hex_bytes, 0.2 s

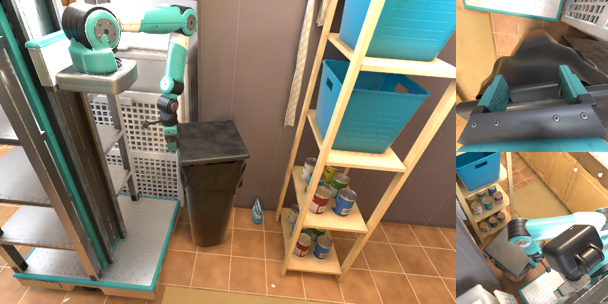R -215 661 946, 1 100 0, -23 0 97, 80. Camera 1340, 3 59 80, 100 -6 0

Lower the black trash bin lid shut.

7F98018007F27FF8012E6
